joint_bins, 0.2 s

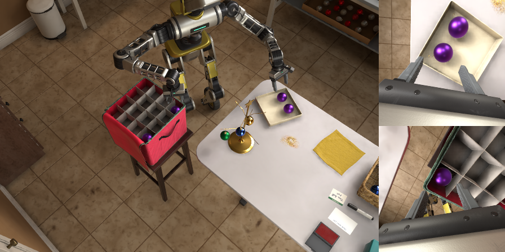R joints 118 63 -110 107 -76 91 63, 414 -297 994, 0 0 -100, -35 -94 0, 63. L joints 31 42 -19 102 -142 96 34, 511 337 863, 39 9 -92, 22 -98 0, 78. Torso joints 371. Base. Camera 1414 -634 2569, -46 19 -87, 43 90 -3

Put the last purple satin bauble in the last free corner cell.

128 128 128 128 128 128 128 145 126 122 121 111 121 111 124 181 128 128 128 128
